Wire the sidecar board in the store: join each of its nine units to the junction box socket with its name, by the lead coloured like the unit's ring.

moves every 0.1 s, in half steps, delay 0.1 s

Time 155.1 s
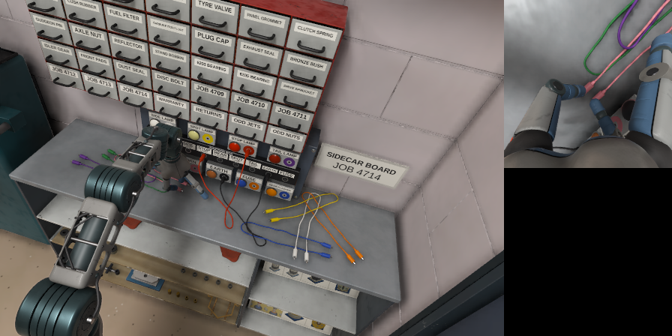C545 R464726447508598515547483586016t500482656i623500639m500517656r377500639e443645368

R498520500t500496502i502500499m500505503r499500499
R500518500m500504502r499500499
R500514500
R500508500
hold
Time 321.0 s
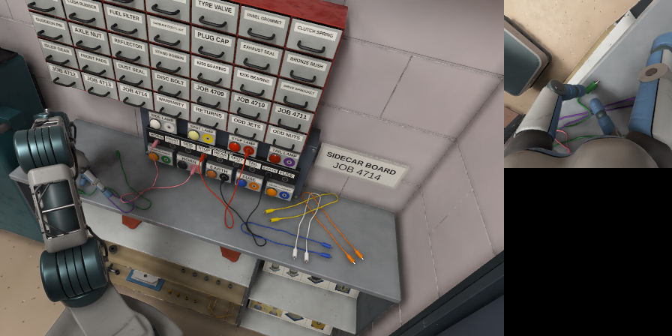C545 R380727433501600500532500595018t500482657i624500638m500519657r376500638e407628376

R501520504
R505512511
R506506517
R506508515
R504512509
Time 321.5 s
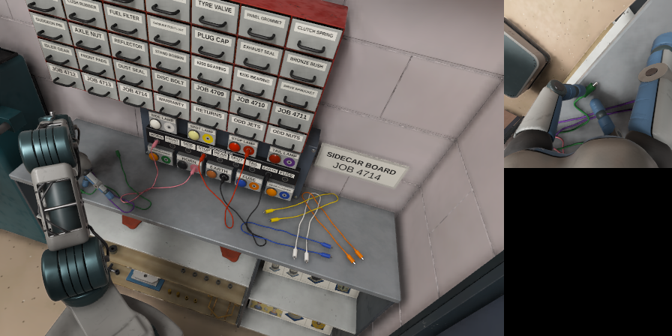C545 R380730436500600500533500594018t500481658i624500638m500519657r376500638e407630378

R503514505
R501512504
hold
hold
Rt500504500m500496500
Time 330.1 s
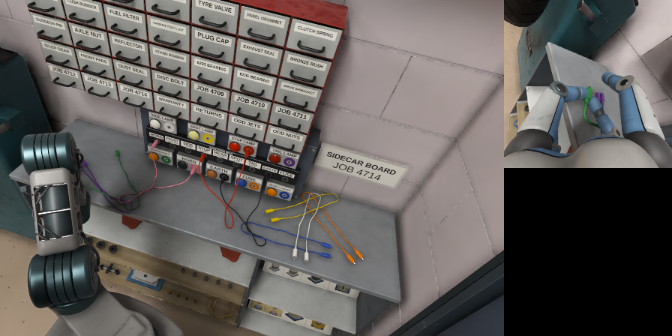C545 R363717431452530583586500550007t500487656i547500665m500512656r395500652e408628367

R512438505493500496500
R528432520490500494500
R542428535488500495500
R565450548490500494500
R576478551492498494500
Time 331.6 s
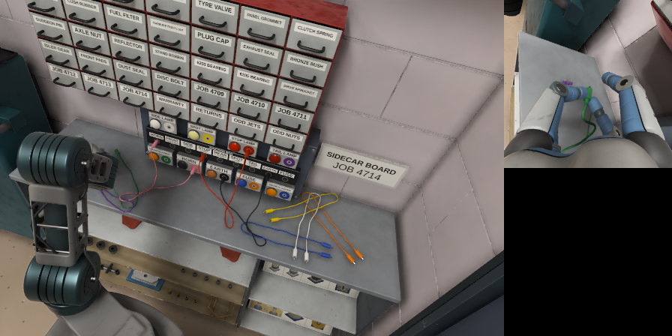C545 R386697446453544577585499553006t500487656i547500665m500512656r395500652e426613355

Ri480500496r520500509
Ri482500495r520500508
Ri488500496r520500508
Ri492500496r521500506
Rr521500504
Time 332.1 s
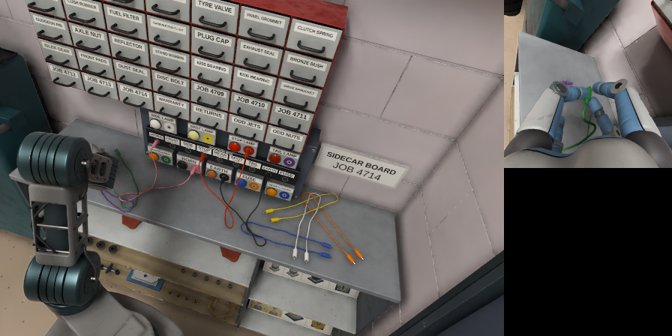C545 R386697446453544577585499553006t500487656i522500659m500512656r419500663e426613355

Rr521500504
Rr521500502
hold
hold
hold
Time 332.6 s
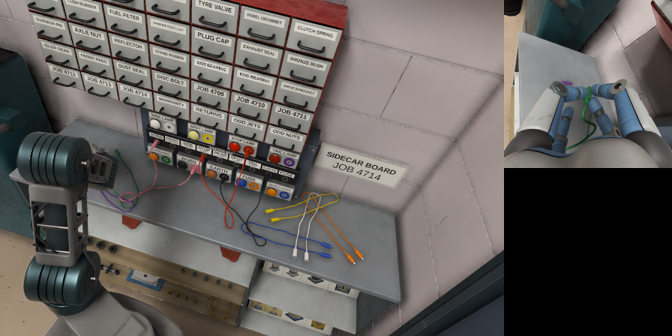C545 R386697446453544577585499552006t500487656i520500657m500512656r445500666e426613355

hold
Re510494508
hold
Re513492509
hold
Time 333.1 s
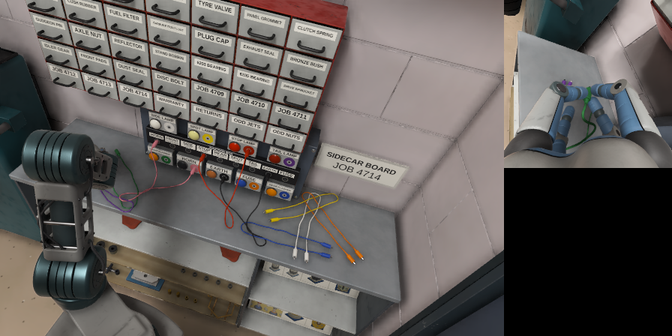C545 R386697446453544577585499552006t500487656i520500657m500512656r447500666e428612357

R503500503e514494507
R511502510500502498500e513498509
R526506522501506496500
R542510537504508491500
R561514549506514484500
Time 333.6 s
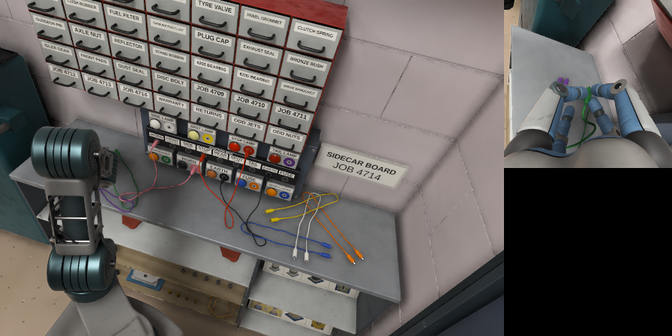C545 R390698450456544578586497550006t500487656i520500657m500512656r447500666e430611359

R585516543510522475500
R596520524513530468500
R605522499515538461500
R603524477516542457500
R595526466518542454500
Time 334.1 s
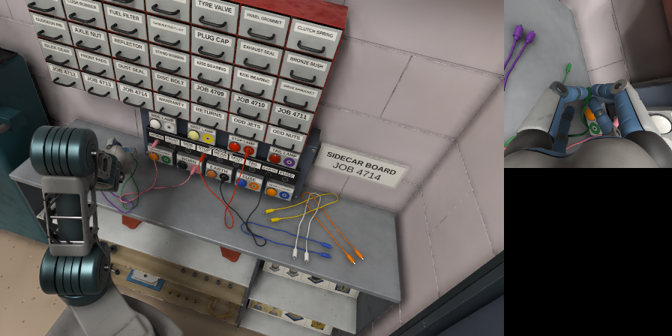C545 R418704456494542591591464522006t500487656i520500657m500512656r447500666e424615361

R583532469518542454500
R553544474518540456500
R524550480519536460500
R509550494519530469500
R509544512517526475500
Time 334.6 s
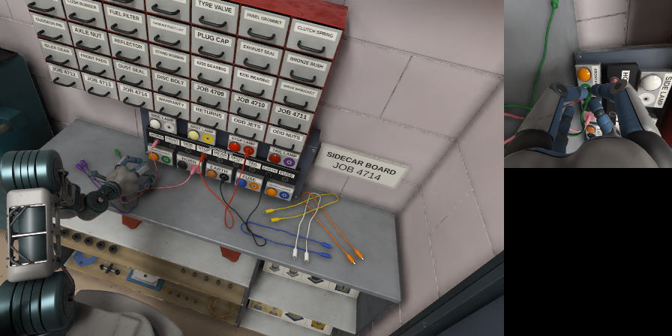C545 R431714451532524592576435490006t500487656i520500657m500512656r447500666e404635365

R512536530510518483500
R511526543
R516516548
R519512543
R521508528500500500500
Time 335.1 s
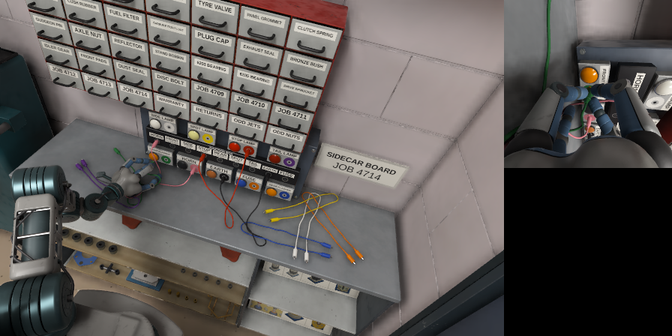C545 R435721461543514589567429479006t500487656i520500657m500512656r449500666e398655372

R527504510
R531502499
R534502496
R530502497
R524502496
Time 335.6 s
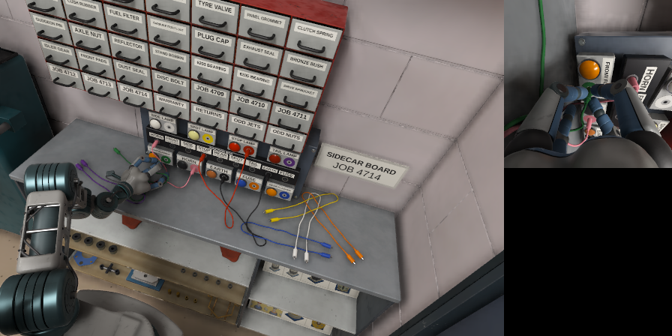C545 R442722463543514589567429479006t500487656i520500657m500512656r451500666e403655376

R512498497
hold
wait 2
Rr505500498
Rr521500498
Rr521500497
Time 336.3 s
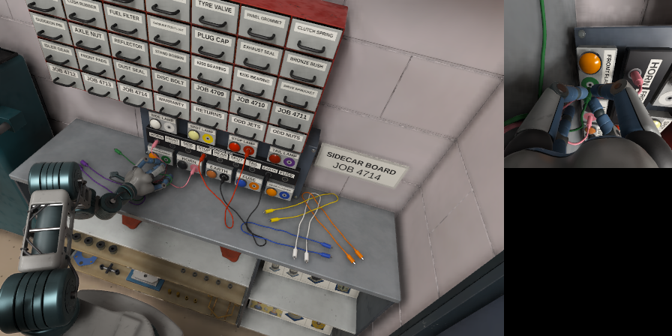C545 R444722462543514589567429479006t500487656i520500657m500512656r451500666e405655377

Rr520500496
hold
Rr508500496
Rr507500496
hold
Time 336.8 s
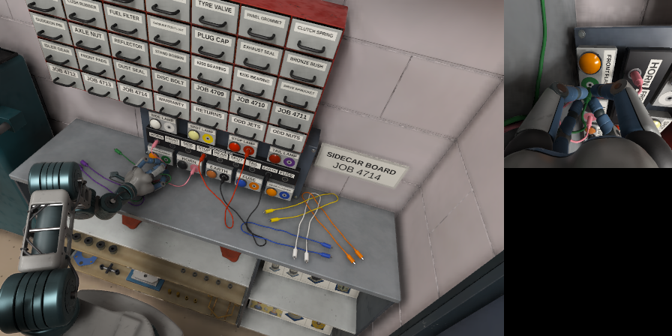C545 R444722462543514589567429479006t500487656i520500657m500512656r473500661e405655377

hold
R501500506
R503500514
R504500516
R503500514
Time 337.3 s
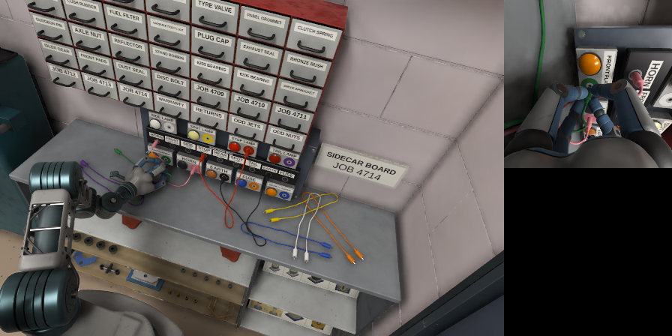C545 R444722464543514589567429479006t500487656i520500657m500512656r478500658e405655378

R503500512
R505500513
hold
hold
Ri492500500r509500500
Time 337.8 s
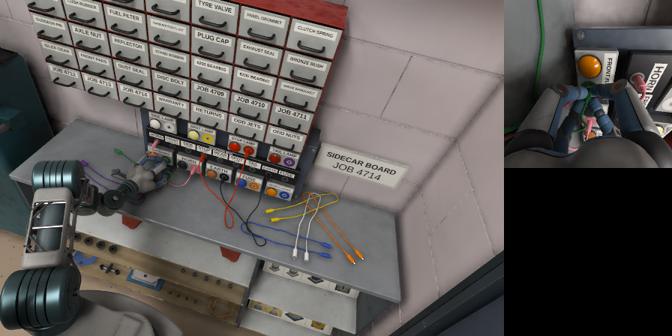C545 R445722466543514589567429479006t500486656i520500657m500512655r478500658e406655379

Ri483500492r518500491
Ri483500491r518500491
Ri483500490r518500490
Ri483500490m500474482r517500490
Ri483500490
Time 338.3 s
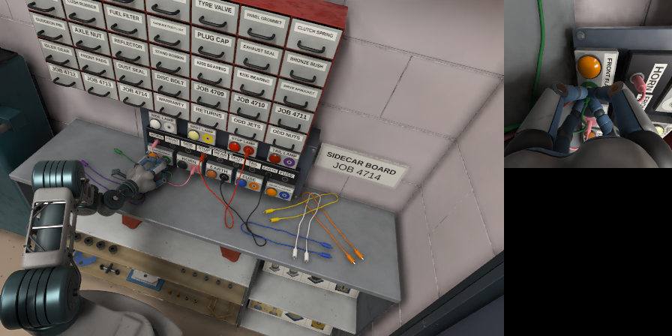C545 R445722466543514589567429479006t500486656i513500655m500512655r484500657e406655379

hold
R504500507502500500500
hold
hold
R507500511
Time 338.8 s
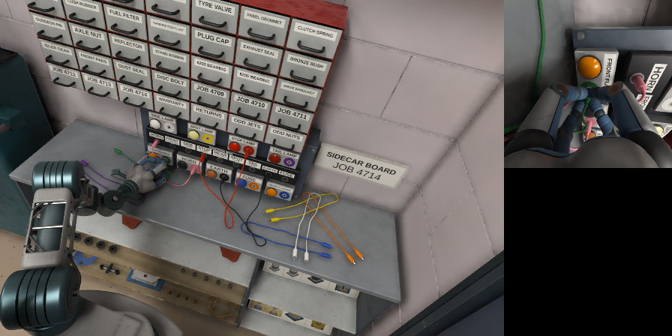C545 R445722466543514589567429478007t500487656i512500655m500513655r485500657e406656379

R508500517
R509500520
R507500519
R507498519
hold
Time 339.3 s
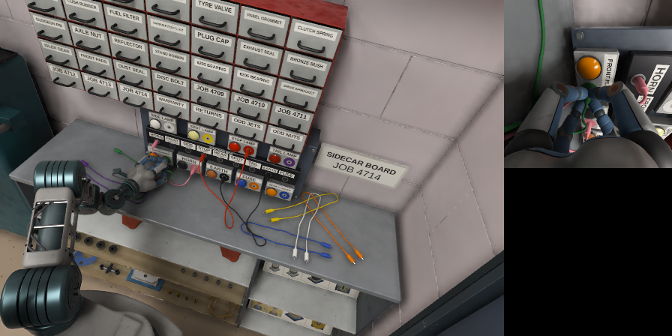C545 R445722467543514589567429478006t500487656i512500655m500513655r485500657e407656380

R506500517
hold
hold
R505500511
R502500508
R500500502
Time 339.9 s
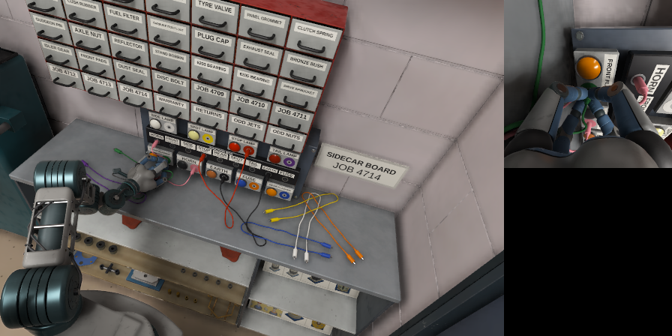C545 R445722467543514589567429478006t500487656i512500655m500513655r484500657e407656380

R501500498
R501500496
hold
hold
Rt500494498i508500500m500508499r492500499
Rt500489497
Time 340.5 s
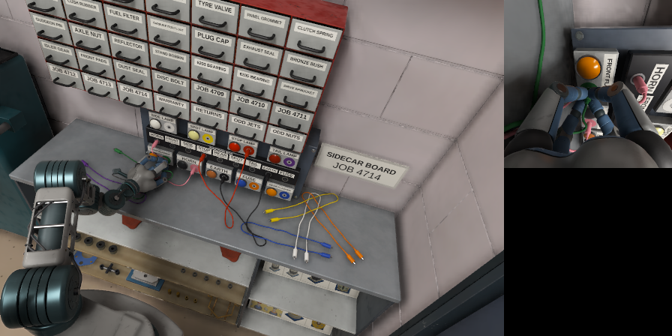C545 R445722467543513589567429478008t500487655i513500655m500514655r484500657e407656379

Rt500489497m500508499r492500499
Rt500486499i508500499m500508499r493500501
Rt500494503i505500501m500510502r498500501
Rt500498504i503500502m500507503r500500502
Rt500502504i500500502m500505504r501500502
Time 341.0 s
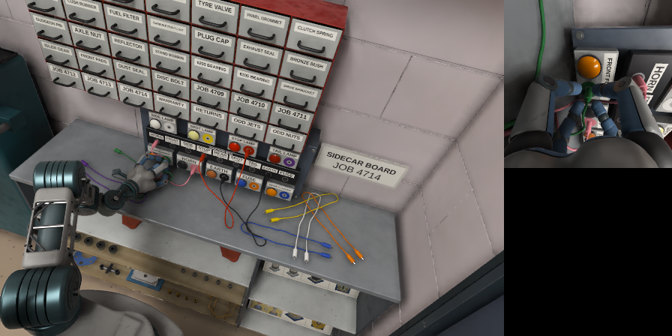C545 R445722466543513589567429478033t500472655i523500656m500524654r477500656e406656379

Ri499500502r501500501
Rt500501501
hold
Rm500501501
hold
Re500496510
Re498496519
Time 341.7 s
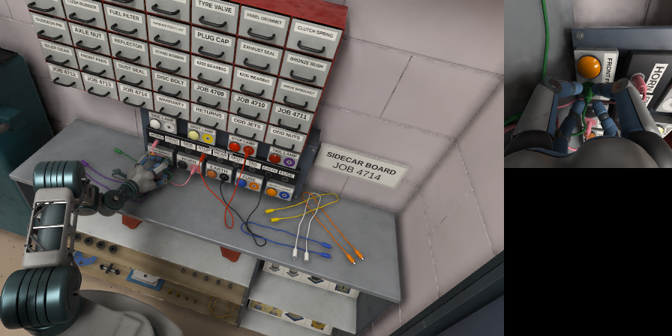C545 R445722466543513589567429478031t500474657i522500658m500525657r478500657e406656379

Rm500502501
Re497500521
Re496500526
R498498492
R494494477
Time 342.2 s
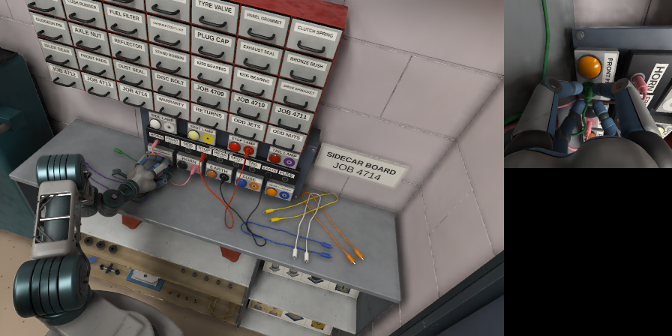C545 R445722466543514589567429478032t500474657i522500658m500525657r478500657e405655384

R486490450
R480484427500500500500
R473478408
R473478400
R468468411493500498500
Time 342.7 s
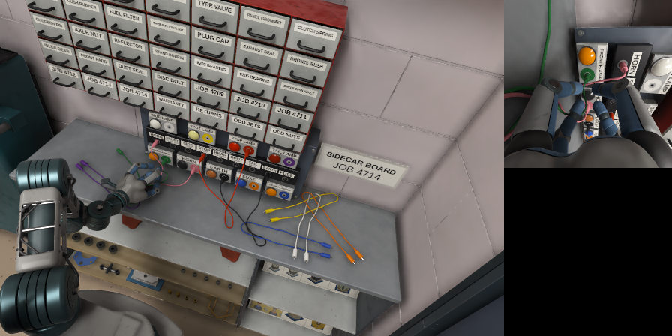C545 R440718448542514590568429479033t500474657i522500658m500526657r478500657e400652376

R460454431480498495500
R456448465465494492500
R455450503452492491500e534352430
R448460529444488491500e560370427
R424482543438478493500e559414448
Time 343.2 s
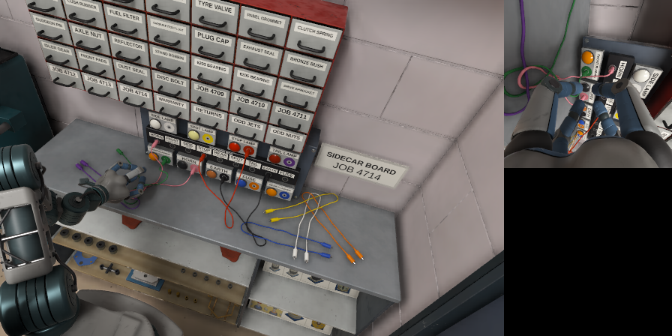C545 R430707438540535585563423502033t500474657i522500658m500526658r478500657e398627358

R404504554436470493500
R397520560437468495500
R401530559441470496500
R414532552450474498500
R427528545458478498500
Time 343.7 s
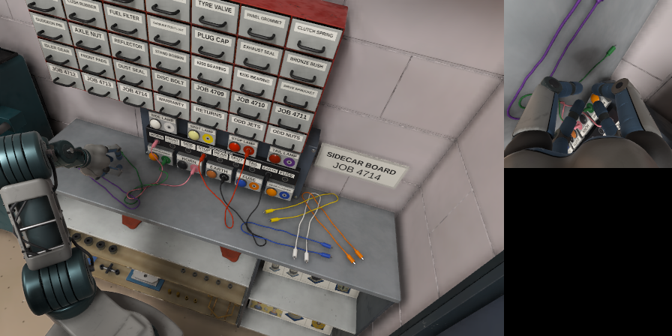C545 R403712452524577559549438561033t500474657i522500658m500526658r478500657e405620361

R443522535469482499500
R459516527475486500500
R471512517484490500500
R482508513490494500500
hold
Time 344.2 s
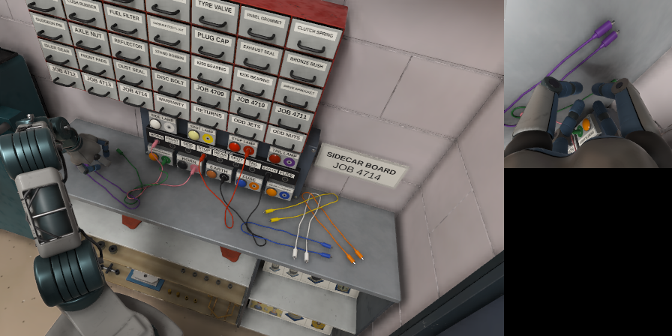C545 R392717458520587545540451577033t500474657i522500658m500526658r478500657e403626370

R499500502
hold
hold
B502500500
B511500500
B523500500
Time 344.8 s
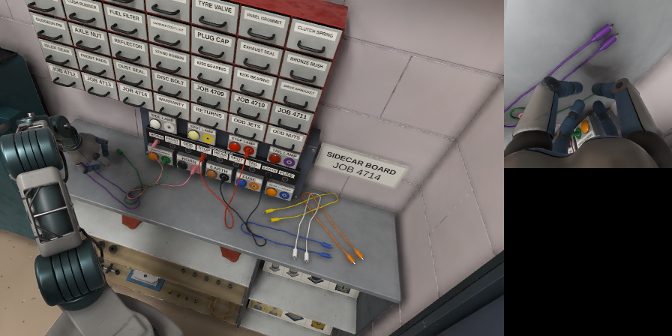C545 R392717459519588544540452578033t500474657i522500658m500526658r478500657e403627373

B531500500
B528500499
B516500500
hold
hold
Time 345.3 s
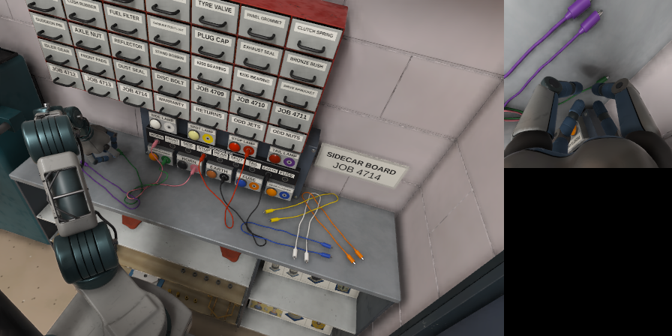C545 R396717471519588544540452578033t500474657i522500658m500526658r478500657e407627384

hold
hold
hold
R503500512
R508500523
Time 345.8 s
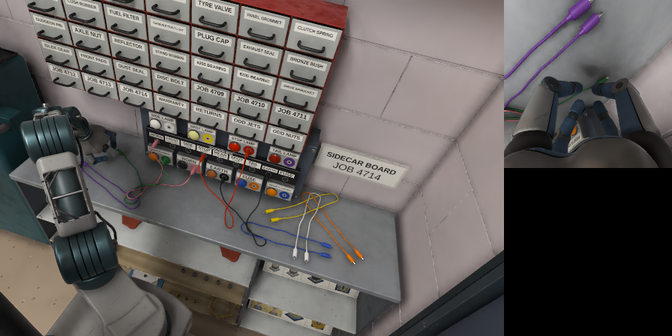C545 R395717470519588544540452578033t500474657i522500658m500526658r478500657e407627384

R511500534
R512500540
R510502533
R508500523
R500498510502500500500
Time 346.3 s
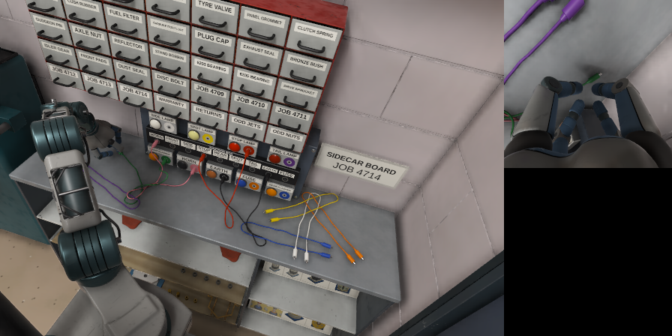C545 R398717479519588544540452578033t500474657i522500658m500526658r478500657e408632390

hold
hold
hold
R500506508498504500500t500505500i575500498m500495500r425500499
R500514518497508503500i602500480r398500481
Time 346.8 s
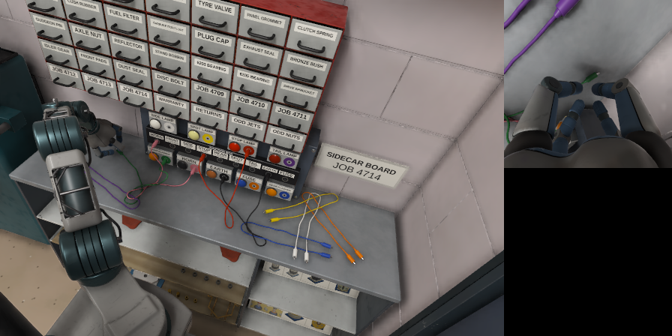C545 R398717480520587544540452578033t500474657i522500658m500526658r478500657e408632390

R500522525495510505500m500495500
R498524527498510507500t500502499i549500476m500495498
R497524528498510507500t500510495i513500491m500484492r487500491
R496524526497510505500t500503499i505500496m500494498r495500496
R498522519497510505500t500509496i497500503m500486493r501500500
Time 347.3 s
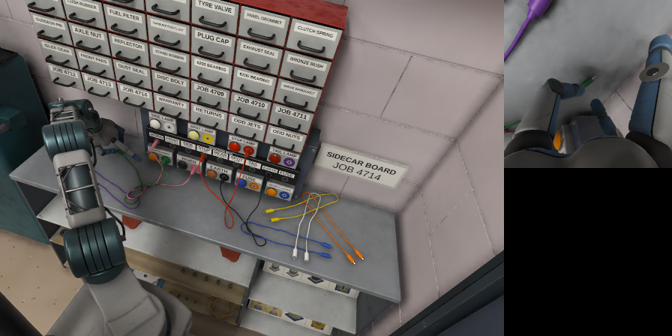C545 R397723486520590540549456575018t500481656i622500640m500518656r378500640e407641398

R499520511497508505500t500512494i494500505m500482490r504500503
R501518504499506504500t500498501i501500499m500503502r498500498
R500518502499504502500t500500501i501500499m500500501r502500502
R500516500499504502500t500491505i506500495m500514507r496500496
R500516500499504502500
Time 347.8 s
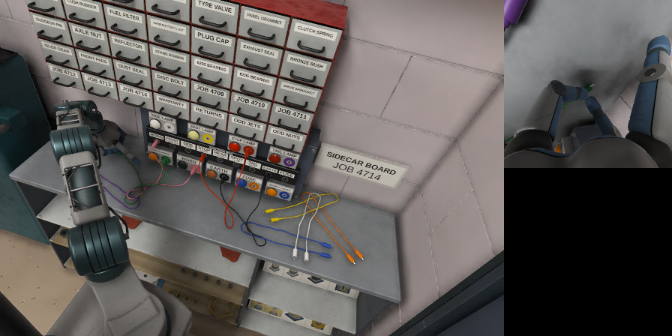C545 R397728489519591536555460573003t500487654i621500641m500508652r379500640e407648402

hold
Rt500498501
Rm500502501r499500500
Rr500500501
Rt500502501m500496500r500500501
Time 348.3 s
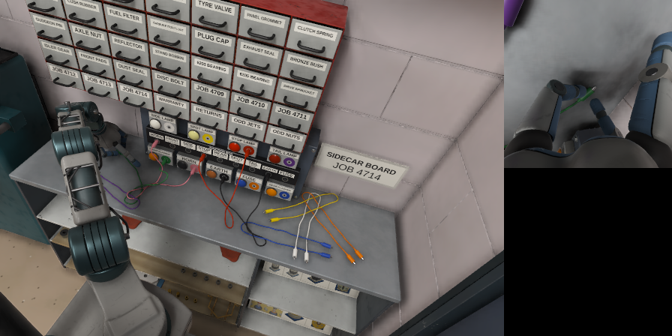C545 R397730489519592535557461572017t500483656i624500638m500519657r376500638e407649402

Rt500503501m500496500
Rt500503501m500495500
Rt500504500m500496500
Rt500504500m500496500
Rt500505500m500495500
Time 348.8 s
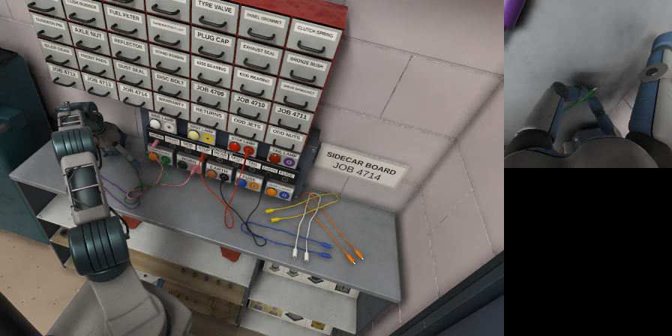C545 R397730489519592535557461572007t500487657i624500638m500514657r376500638e407649402

Rt500505500m500495500
Rt500501499m500497498
Rt500503497i497500503m500492495r503500502
Rt500503497i493500506r506500506
Rt500505498i493500506m500492496r507500506
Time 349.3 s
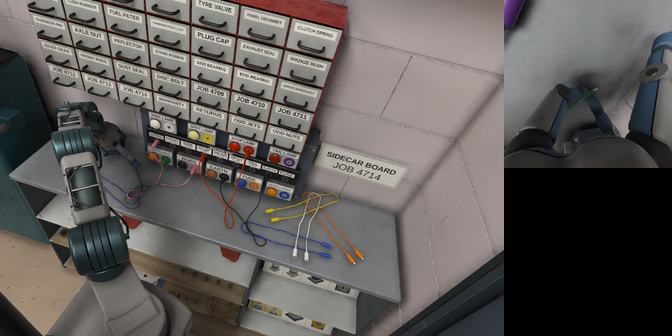C545 R397730489519592535557461572003t500490657i624500638m500511657r377500639e407649402

Ri493500506m500494498r507500505
Ri493500505m500495498r507500505
Ri493500505r507500505
Rr507500505
Ri494500504r507500505
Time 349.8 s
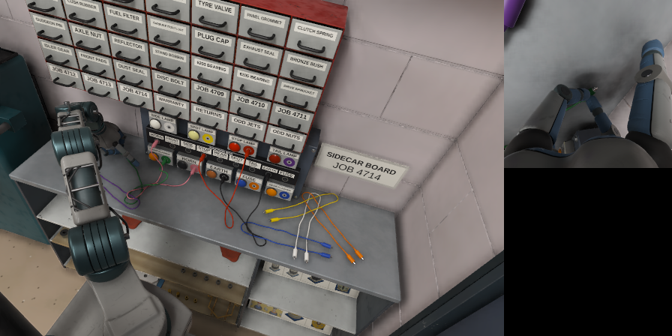C545 R397730489519592535557461572000t500492656i613500647m500508656r387500647e407649402

R499494496i494500504r506500504
R498484490498500500500
R495482481495498503500i496500502
R496486474493496506500m500495498
R497488478493496506500t500502501i518500486m500498501r482500486
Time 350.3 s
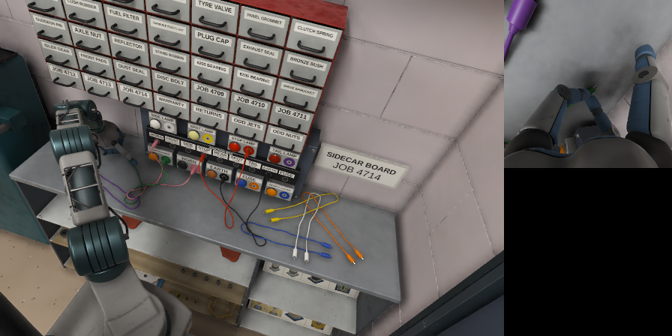C545 R396727486517593533557463574000t500492656i605500652m500508656r394500652e408644400

R497494488
Rt500499500m500501500
Rt500504498i504500497m500494497r495500496
Rt500506497i495500504m500492496r504500504
Rt500505498
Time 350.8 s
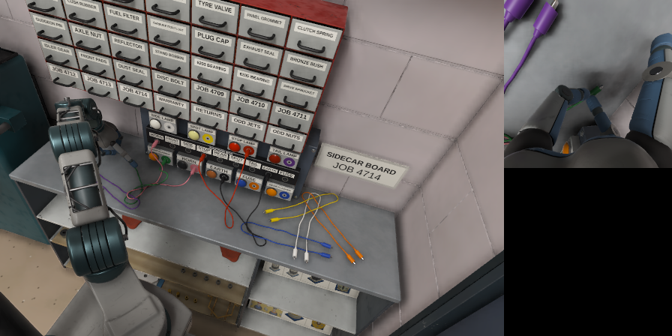C545 R395726483515594531556466575000t500492657i623500639m500509657r378500639e409643400

R499498496499498502500t500503499i493500505m500495498r507500505
R499498494i495500504r503500503
R499498494i496500503r502500502
R500500498t500503498r504500503
Ri497500502r501500501
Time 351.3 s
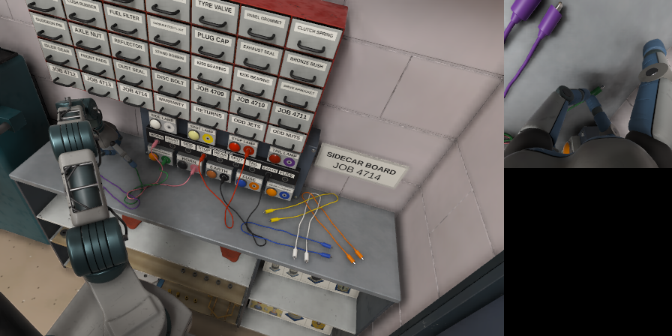C545 R395726482514594531556467576000t500493658i614500646m500508657r384500645e409642399

Rm500496497r499500499
Rr499500499
Ri499500501r499500499
Rt500502499m500496498r499500499
Rr502500501
Rr503500502
hold
Rr503500502
Rt500507494i504500497m500504500r496500497
Ri506500496
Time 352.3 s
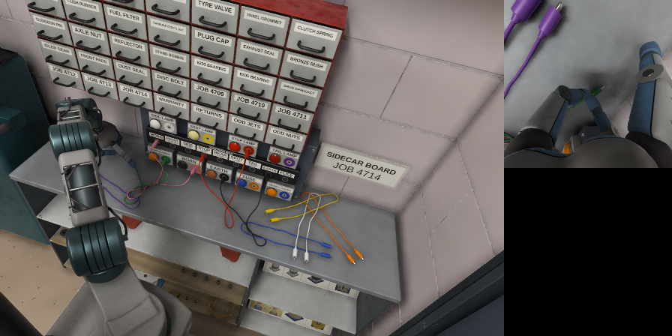C545 R395726482514594531556467576000t500493657i612500648m500508657r388500647e409642399

Rt500508494m500504500r495500496
Rt500506496i504500497m500504500r496500497
Rt500505497i502500498m500503500r496500497
Rt500504498i502500498m500503500r496500496
Ri502500498m500503500r498500498
